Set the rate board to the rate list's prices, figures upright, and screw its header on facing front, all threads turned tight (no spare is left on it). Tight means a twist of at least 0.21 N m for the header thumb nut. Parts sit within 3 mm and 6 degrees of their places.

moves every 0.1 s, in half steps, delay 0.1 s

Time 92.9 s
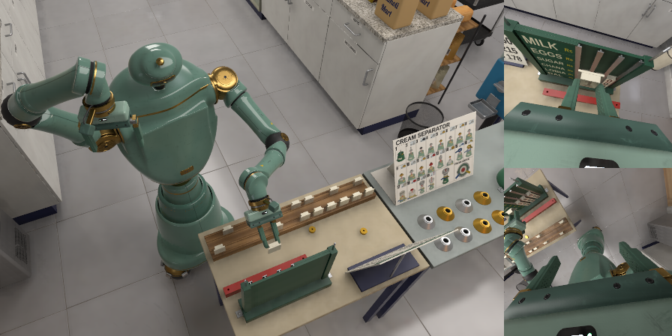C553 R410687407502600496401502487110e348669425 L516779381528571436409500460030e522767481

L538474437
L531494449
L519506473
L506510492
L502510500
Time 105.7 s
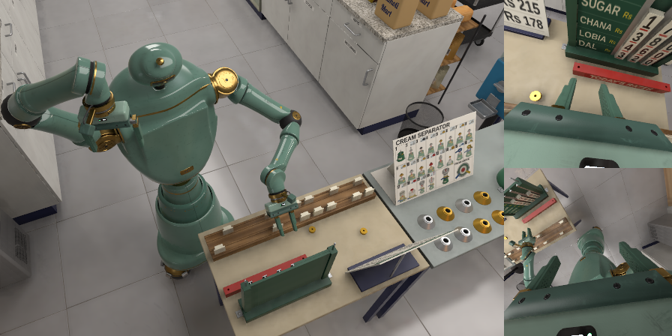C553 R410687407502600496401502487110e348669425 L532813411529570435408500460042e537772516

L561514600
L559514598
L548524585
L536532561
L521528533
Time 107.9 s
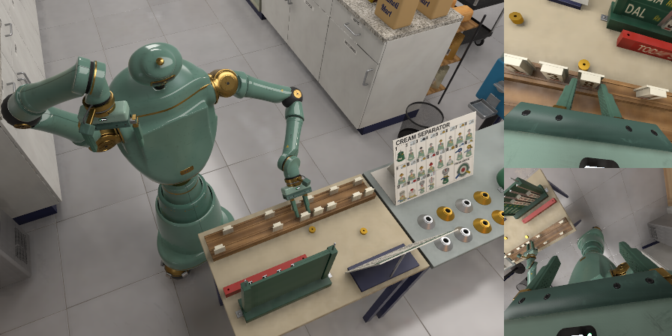C553 R410687407502600496401502487110e348669425 L550831442529570435408501460040e539766544

hold
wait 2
L498480500
L496458496
L483436474
L469422449
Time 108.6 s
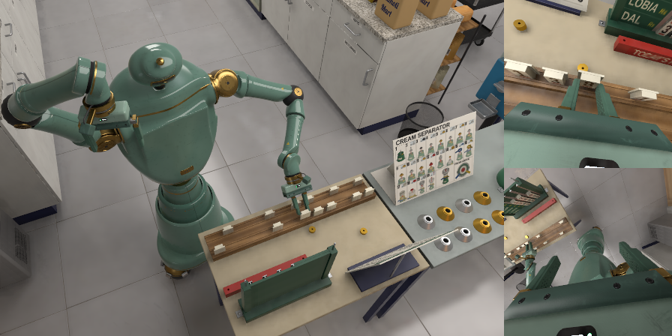C553 R410687407502600496401502487110e348669425 L550827441529570435408501460030e540764545

L456422427
L450430417
L446432411
L445432409e491504398
L446432411e487496396
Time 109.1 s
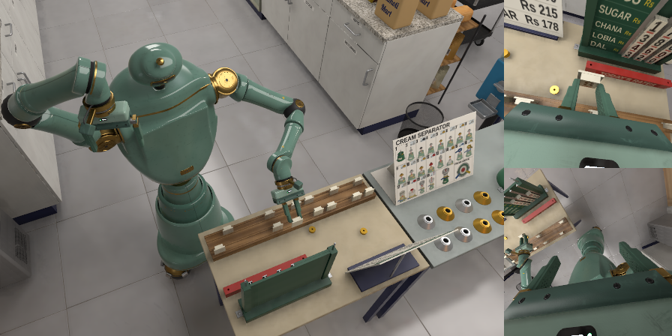C553 R410687407502600496401501487110e348669425 L537806419529571435408500460030e541766527

L444430412e481492394
L446432413
L446430411
L446432413
L446432413
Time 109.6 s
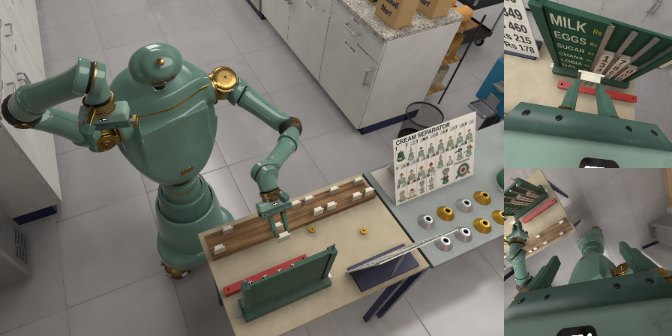C553 R410687407502600496401501487110e349669425 L524789396529571435408500460030e535763497

L443436410
L443444410
L448462415
L452476421
L456490429
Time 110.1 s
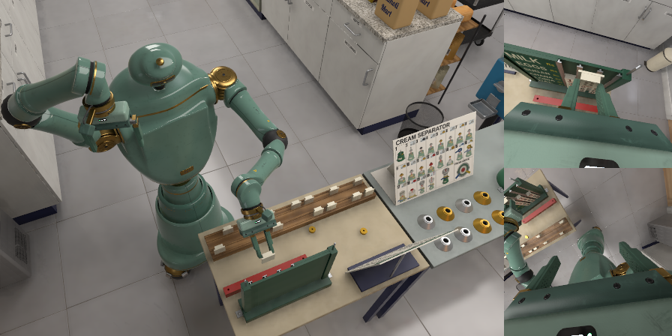C553 R410687407502600496401502487110e349669425 L508774369528571436408500460030e518753472

L460500437e439474456
L477510463e463486477
L494514486
L502512498
L502506502
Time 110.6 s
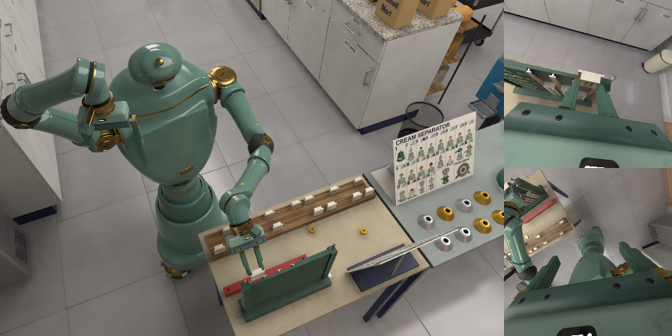C553 R410687407502600496401502487110e348668425 L501775358528571435408500460030e505748461

hold
hold
hold
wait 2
L500510500
L498520500
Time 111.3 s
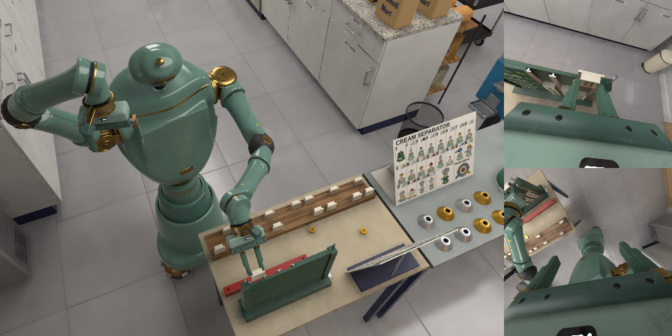C553 R410687407502600496401502487110e348668425 L501776358528571435408500460030e506749462

L498530500
L500542500
L500566502
L500582502
L500588502
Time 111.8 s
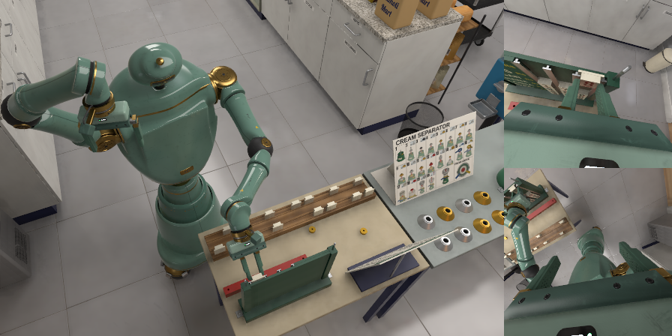C553 R410687407502600496401502487110e348668425 L501787358528571435408500460030e505754463

L500580502
L500558502e494520504
L500534502e498508502
L500514502
L500502502500500500512
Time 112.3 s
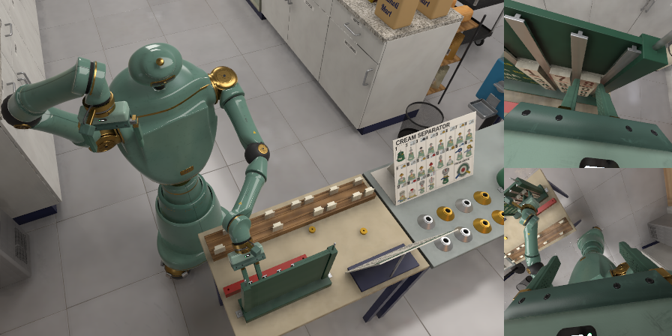C553 R410687407502600496401502487110e348669425 L501805358528571435408500460030e502761464

hold
hold
hold
hold
hold
L494506518
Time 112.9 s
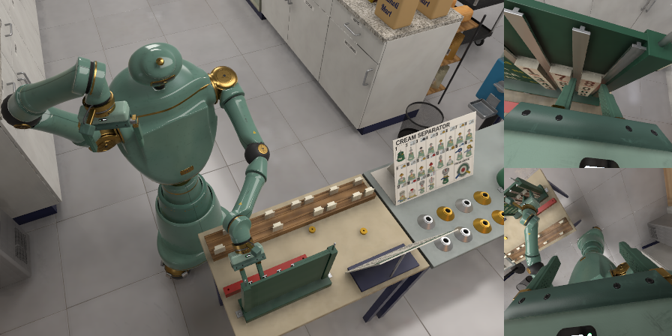C553 R410687407502600496401502487110e348669425 L501806358528571435408500460042e502761464

L491512542
L498516576
L509520604
L519522620e579540590
L523520625e575530598
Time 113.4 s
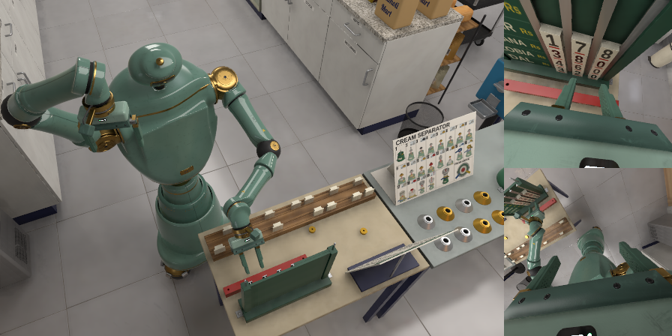C553 R410687407502600496401502487110e348669425 L501809377528570435408500460042e513770475

L525520623e563524600
L527518623e557516602
L525518623e551508605
L527520625
L527518623
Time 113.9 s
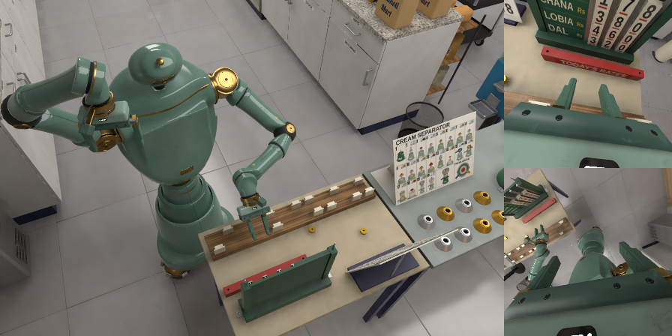C553 R410687407502600496401502487110e348669425 L507814411528570434408500460042e530776504

L527518623
L525518623
L523520613
L518536582e510474576
L511552548e499492540
